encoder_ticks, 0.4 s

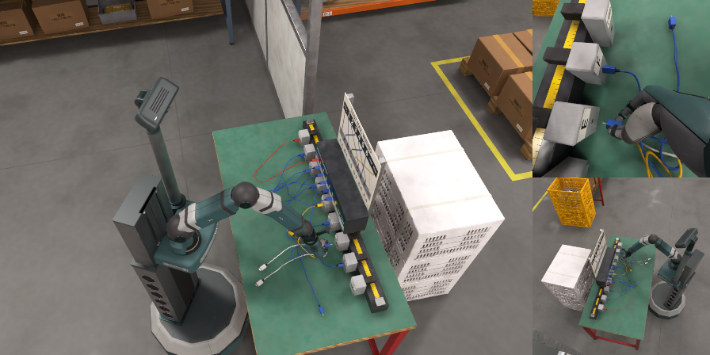R joints -21 47 99 12 113, 629 244 38, 29 70 -65, 21 -71 -68, 2, tips 18 34 125, 17 58 126, 7 46 62. Torso joints 628. Base. Camera 702 -775 1874, -20 57 -80, 95 30 -2
1810,2581,3172,2182,3333,2,18,34,125,17,58,126,7,46,62,628,0,0,2048

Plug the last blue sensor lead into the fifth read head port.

1812,2589,3165,2150,3269,0,17,50,119,19,42,119,7,46,63,628,0,0,2048
